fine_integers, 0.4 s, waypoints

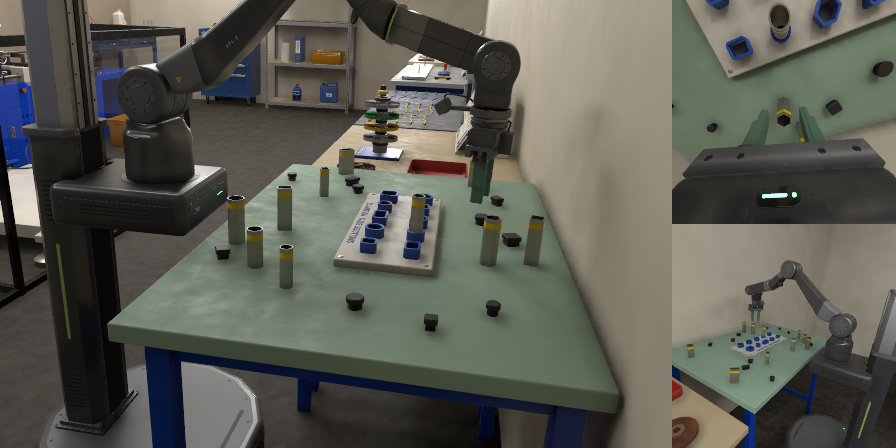R 736 -120 132, -1 1 -100, 26 97 1, 43. Base. Camera 664 -1194 431, -16 93 -33, 98 18 3
73605,-12002,13170,-4132,-31037,-105,4328,0,0,0

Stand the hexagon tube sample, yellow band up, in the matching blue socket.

76252,-12981,11623,-5128,-30950,-94,4328,-6,-5,-1
